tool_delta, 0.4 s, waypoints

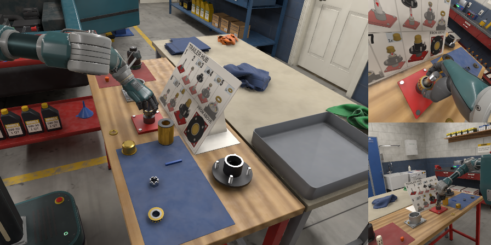R -124 562 902, 13 98 18, 81 0 -58, 37, tips 16 21 124, 24 73 125, 6 73 125, -10 43 56, -22 41 51. Base. Camera 633, 2 57 82, 100 -4 0

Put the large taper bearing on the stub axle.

R497500512500500500503t500499500i500501500m500501500r500500500l501499501 B500500500
